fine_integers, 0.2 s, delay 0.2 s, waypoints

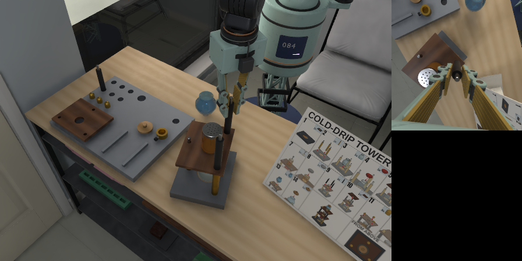R 765 -289 1097, 0 0 -100, -47 89 0, 25. Base. Camera 1480 -336 1774, -67 -5 -74, -8 100 1
76531,-28885,109704,-7526,30496,-19,2482,0,0,0

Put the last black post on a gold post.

76537,-28882,109518,-7540,30525,-58,3372,30,34,0
